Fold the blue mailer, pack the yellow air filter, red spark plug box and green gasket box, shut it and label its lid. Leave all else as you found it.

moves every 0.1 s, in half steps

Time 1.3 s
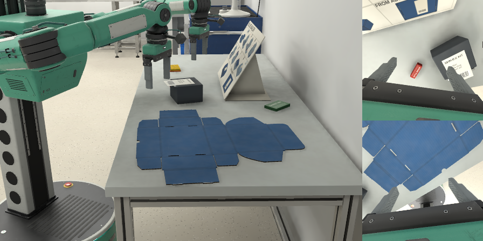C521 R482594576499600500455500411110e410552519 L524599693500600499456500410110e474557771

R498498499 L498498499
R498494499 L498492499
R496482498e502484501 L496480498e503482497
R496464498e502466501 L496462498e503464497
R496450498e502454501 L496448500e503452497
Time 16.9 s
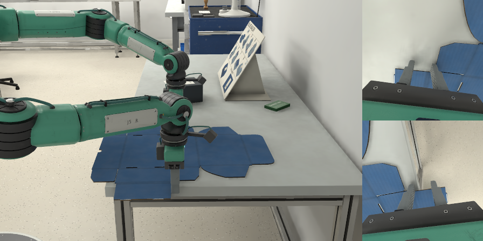C521 R495637485500600500497500400036e414573439 L498635601500600500497500400036e424557652

R496446454469484486500 L490454546525520489500
R485464425446470474500 L472476577546538481500e487454529
R479474414434460466500 L462488588557550475500e483448534
R479476420432456465500 L461486581558554473500
R476480437435452464500 L462486566554558472500
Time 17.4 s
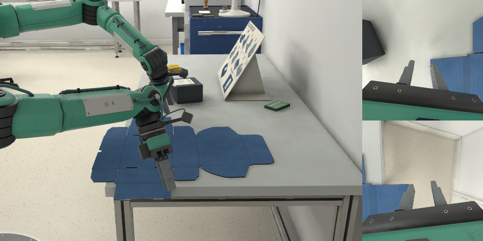C521 R491628467532585457520450416036e409564428 L490629619526589537465545417036e419544661

R474480455439446464500e468478455 L461484548551562470500
R464484477444442464500e465484456 L455484526547564469500e472494542
R457486498448438464500e462492457 L451486506542566466500e465526554
R445490526455434464500 L444490484536566464500e460552559
R430490549459430464500 L435490464531568461500e457564557
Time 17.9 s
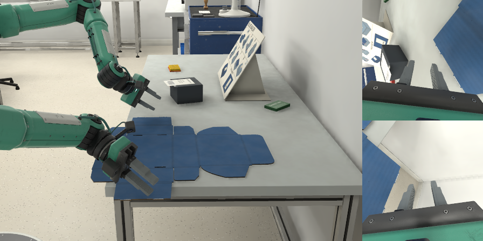C521 R479625466579544458531412465036e399560416 L478626622573558536451581469036e410546675

R414492569467430466500 L421490442523568458500
R401496578475432467500 L409490429517566457500e448580551
R395498582482438468500e456534471 L402492421510562458500e440598550
R392500583486444472500e446554469 L398496425505556460500e438596540
R390508578492450474500e446560474 L395504426499550462500e448584527
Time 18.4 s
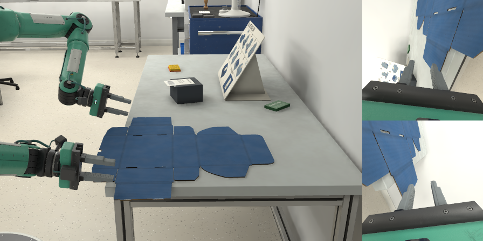C521 R453625487599515504515401497036e387567407 L453624603597524493476597501036e396566688

R391522572495454476500e451562482 L395514431497544463500e451588517
R399542564499458478500e461564494 L403532439493538466500e459586503
R412558555502464481500e470568504 L413550450492532470500e462584496
R443562534501478487500e476560509 L442554467496522480500e476566489
R473552516500490496500e489544510 L473548486
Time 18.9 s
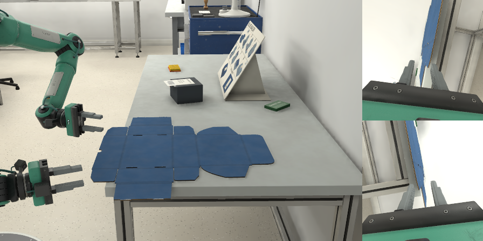C521 R432637500594500533500400500036e377584405 L432634590594500466500600500036e386586689

R494528504 L493526497499504497500
R499510502
R500500500 L499500502
hold
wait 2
L500500500
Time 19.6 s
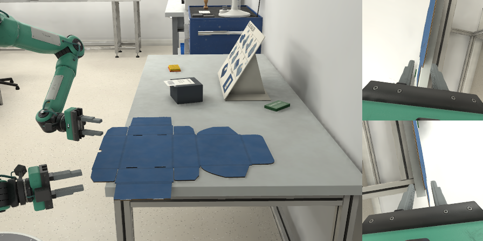C521 R431639501594501534501400500036e377586406 L432637590594500465500600500036e386588688

R500500500 L501500498
hold
R500498500
hold
hold
R515498505 L517500492
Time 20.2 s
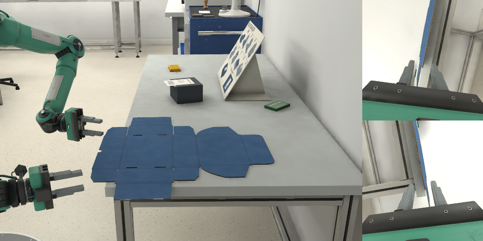C521 R432639501594501534501400500036e377586406 L432637590594500465500600500036e386589688

R534498511 L537500486
R549496518 L551502479
R551496519 L554502478e531500475
R541496516 L546502481e530496476
R530496511 L533502486
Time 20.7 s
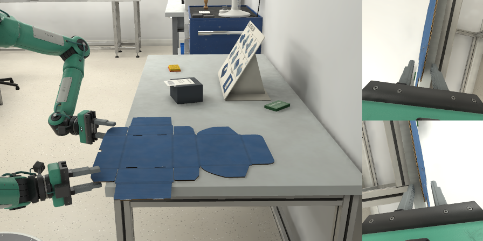C521 R444639505594501534501400500036e382587410 L445638585594500465500600500036e393589683

R515496507 L517500492
L503498497500498500500
hold
hold
hold
hold
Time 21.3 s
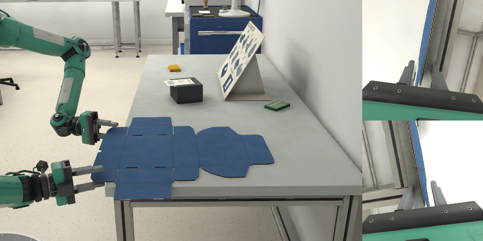C521 R445639505594501534501400500036e383587411 L447638584594500466500600500036e394589681

R500498500501500498464 L500498500500500500464
hold
hold
hold
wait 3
R500498500
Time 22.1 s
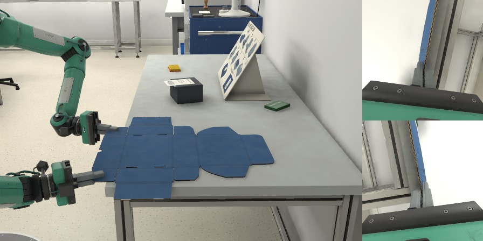C521 R445639505594500534500400500002e383587411 L447638584594500466500600500002e394589681

R500496500500500511500 L500496500500500511500
R502488501498500528500e502464486 L502488501500500529500
R502482501500500544500e505440478 L502482501501502547500
R504478500500500555500e505428478 L504478500501502555500
R504478500498498558500e509416480 L503476499502502560500
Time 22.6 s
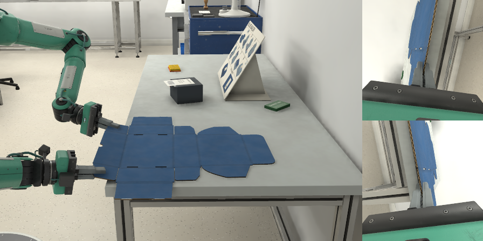C521 R446636505592521533523403500002e384576407 L448636584592521466478597500002e394579685

R504478500495496559500e517406488 L503476499505504562500
R504478500485490557500e527392499 L503478499515510559500
R505480502475482550500e542376514 L505478498525520553500
R505480502469474545500 L503480497530528546500
R503484503470470543500e542380539 L503482497530532544500
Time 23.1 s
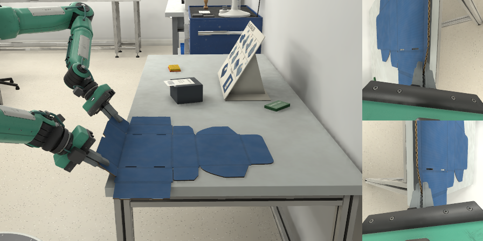C521 R448630505564569534567428518002e392548409 L449630584564569466433572520002e401552685

R503486503472470542500e542382552 L502484495527532543500
R501490503476470538500e547374571 L501488494523532541500
R503490503478472534500e546380584 L502490496520530538500e532390429
R503492503481472533500e535424568 L503492497518528534500e524438447
R503496503481472533500e527484538 L502494496516530533500e520490470
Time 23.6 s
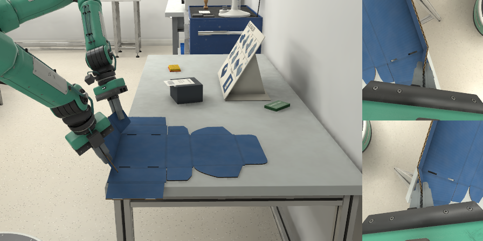C521 R449627506528591531577459549002e401520424 L450626583528591469424541551002e408524671

R500498504483470534500e525536513 L498496495517532536500e522534486
R498502505485466539500e530570507 L495500491514536541500
R495504506487460543500e537570519 L493502490512540542500e534546467
R491506509491456540500 L491504487510546542500
R488506512492452533500 L486504487509550535500
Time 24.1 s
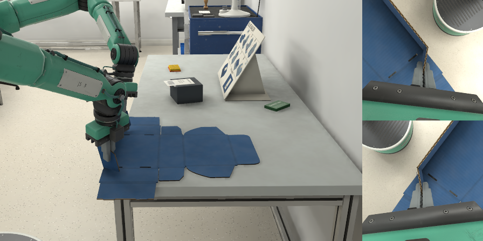C521 R449627508491597524567488573002e408533428 L450626581491597477435512575002e415533665

R480504515494448519500 L481502485506554520500
R474502515495446506500e528510539 L476500485504554506500e526512457
R475500513496454500500e520502533 L478498486502546501500e520500465
R479500508496472494500e511498518 L482496492502530496500e509494480
R478498499499500482500e489488486 L480494500499502482500
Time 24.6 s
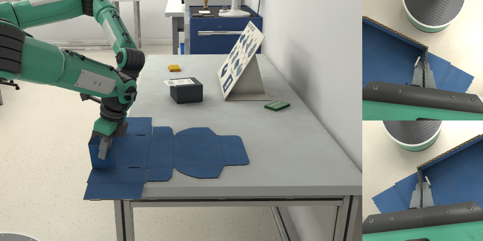C521 R444628512473596510530498595002e414535436 L446627577473596491475502597002e421535656

R474494490501524468500e469472462 L474490508496476470500
R466490487505536460500e456470447 L468488512491464461500
R462492487508538458500e452496437 L467488516488462458500e457478557
R462494487513538457500e452512437 L465492515486462459500e456512564
R465498486515536456500e454522442 L467496514482464457500e459532563
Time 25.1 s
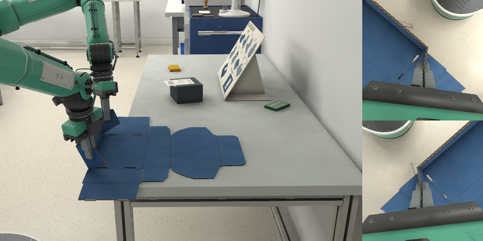C521 R436626510511598519552478582002e402531421 L438625580510598481452522585002e411529670

R464502488517534457500e457540445 L466500513480466456500e461548562
R461502489519532458500 L466502513479468460500
R465504491518528464500 L469502510479472464500
R475502493515522472500 L478500510484480473500
R487500494507512484500 L489500506491488485500
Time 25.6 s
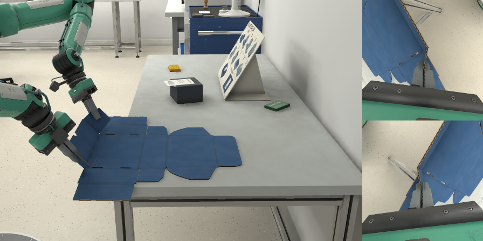C521 R428627508548584526559447561002e391545409 L431626582547584471445553565002e403544683

hold
hold
hold
R499500497500502500534 L498498504503498499534
hold
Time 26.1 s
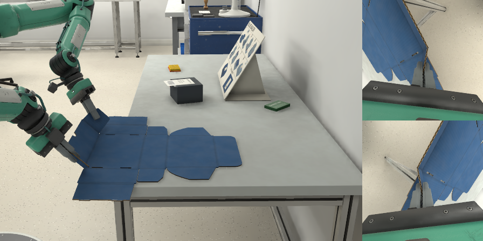C521 R427627507551582526558445560002e390547408 L430626582549582471446555563002e402546684

hold
L498500499500500500500
R502494496 L501496507
R506482476 L507484527498498499500
R508470453502502495500 L512476547495498496500
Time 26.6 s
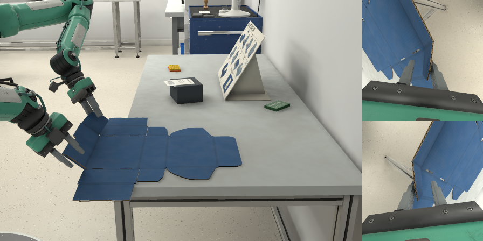C521 R428626505551582526559445560036e388546406 L431625584550582471445555563036e400545686

R506470439510504487500 L508476561488498488500
R500480436519504478500 L503484563479496478500
R492498446527504470500 L492500556472494470500
R486512454532506464500 L486510546466494467500
R484518462531504466500 L485514537468494468500
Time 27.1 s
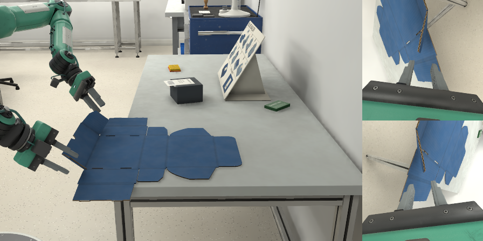C521 R428623491568564537547424545036e357554391 L431623599565563459456576548036e371555704

R486516467529504469500 L485514533469496471500
R489518471526504472500 L489516530471496472500
R491522476526502472500 L492520527475496473500
R493522477524502471500 L494520524475496473500
R497530477527504470500 L498526523473496472500
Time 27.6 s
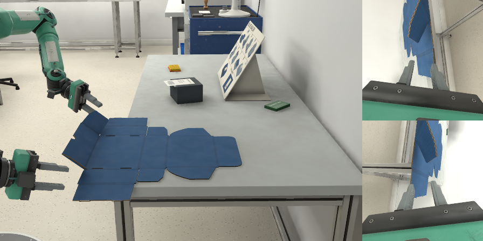C521 R425629483582535546526407524036e343561388 L429628607579534450475594525036e355563709

R502538477530504467500 L503538523468496468500
R504542482530502467500 L504542520468498468500
R502536486527502470500 L502536514471498472500
R500526489521502479500 L500524509480498480500
R498512495 L498512504
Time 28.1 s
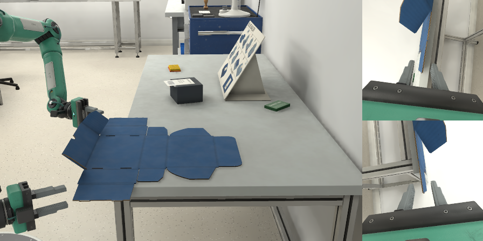C521 R426638478588502548501400501036e351572392 L429638611585502447499600501036e360575705

L499502502497500497500
hold
hold
R525498513 L522498486
R548498524 L546498470
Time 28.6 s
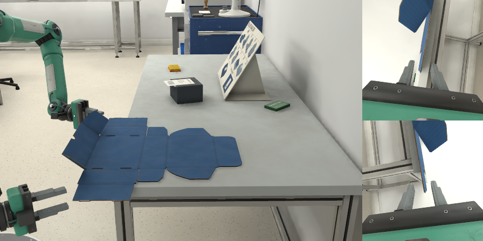C521 R427639479588500548501400500036e352574392 L431638611585500447500600500036e361576704

R556498527 L555498466
R547498523 L545498472
R525498513 L523498484
L506498496
R497498501 L498498499
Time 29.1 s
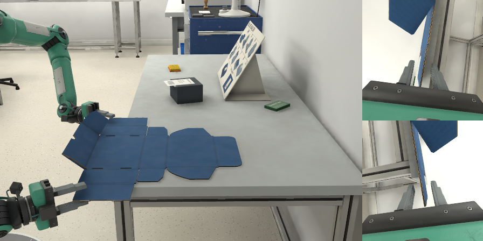C521 R437639483588500548501400500036e359577395 L441638605585500447500600500036e368580701

hold
hold
hold
R498498499500500500464 L498498499500500500464
hold
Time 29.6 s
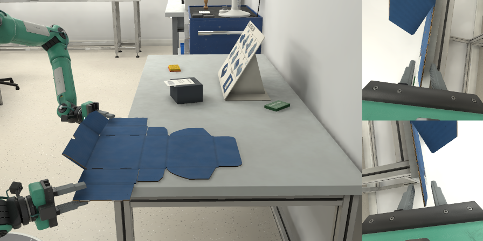C521 R437639483588501548501400500026e359577395 L441638605585500447500600500022e368580701

R500498500
hold
hold
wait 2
R499498502 L500498500
R500486500500500509500 L502488501500500509500
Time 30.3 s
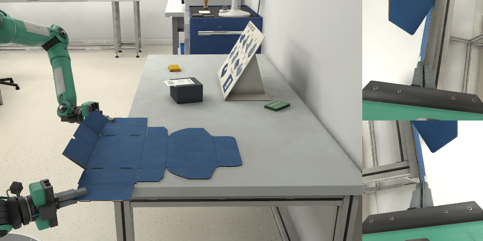C521 R437639483588501548501400500002e359577395 L441638605585500447499600500002e368580701

R502466501501500527500 L504466502501500527500
R503452499501500542500 L504450500501500542500
R503450499501500547500 L504448502503500547500
R505452498501500547500 L504450500503500547500
R507458499501500542500 L506456501501500542500
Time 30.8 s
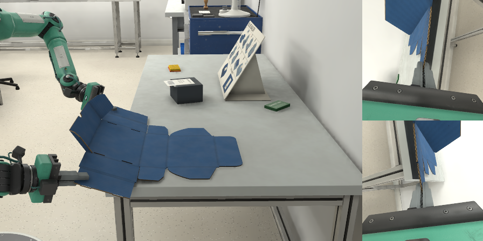C521 R439627484582532548537407499002e351565390 L442626605579532448464593501002e362567706

R507464499501500538500e496454494 L506464501501500538500
R507470499500500535500e508454497 L506470501501500536500
R508470497500500535500e513452499 L506470501502500534500
R510474498500500535500e521448503 L508472501502500534500e512468499
R510476498500500535500 L511474500501500536500
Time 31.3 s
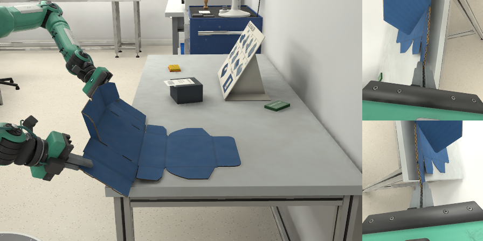C521 R442619484569554549563422498002e352553390 L445618604566554448438578502002e363556707

R512476499500500535500 L513478501501500536500
R513476499500500535500e527454508 L513476501501500536500e555392476
R514480498500500535500e552406526 L513478499501500536500
R512482497499502537500e561392534 L517476501502500538500e561366457
R520476496498502539500e560400538 L521474503503500541500e556384453
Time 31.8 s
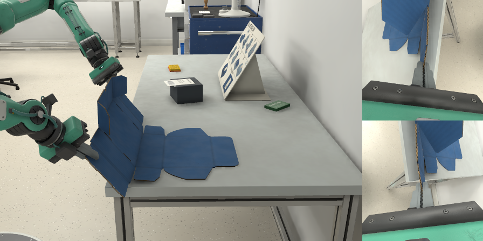C521 R446613483550571550582443497002e361535394 L449611604548570447418557502002e373535702

R521480496498502539500e548448530 L522480505504498539500e546430461
R523486497498502543500e543488522 L523484504505498542500e544478471
R526484496497502545500e550508520 L525482503505498546500e543510478
R530486496497500551500e561520525 L532486501505500553500e555528474
R539490496498500558500e580526536 L539488502504500559500e573530458
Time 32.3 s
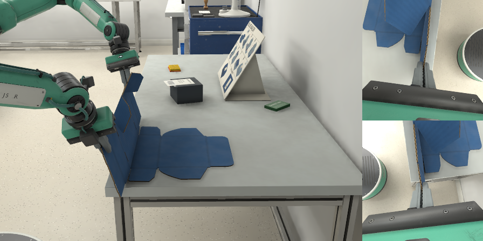C521 R453609483524583550597474497002e373531399 L456607604521583448404526502002e384529695

R546496496497502565500e597520552 L545496503504500563500e591520438
R550502496499502565500e607512570 L550502501505500566500
R550508496499500565500e611524581 L550510501505500566500e601536416
R552516497497500565500e611546589 L550518501505500566500e602558405
R547522497498500558500e603560592 L546524501506500560500e591570405
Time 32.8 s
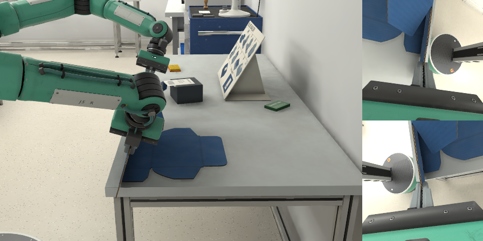C521 R468610483471580552593535497002e399537416 L472608604468580449406465503002e407537677

R538524498498500549500e583566588 L538524499505500548500e578566410
R512512499498500523500e538542541 L511514500505500524500
R478496499498500486500e480498476 L477496503504500486500
R450484499496500456500 L450482504502500457500
R436482500496500441500 L437480504501502444500
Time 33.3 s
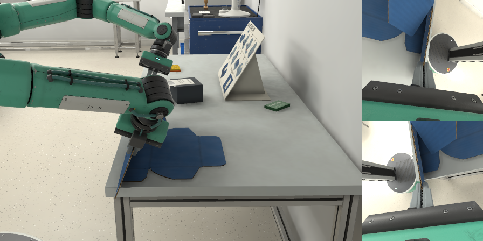C521 R466609483475582551595531497002e401541418 L469607604473582450405470502002e409541676

R441488500497500439500 L441488504501502439500e413476586
R446496498497500437500 L446494504499500438500e409488580
R449502497497500437500 L450502504499500438500e412500570
R449510497497500437500 L449510506497500437500e410514565
R453518497498500440500 L454518505497500439500e416522554
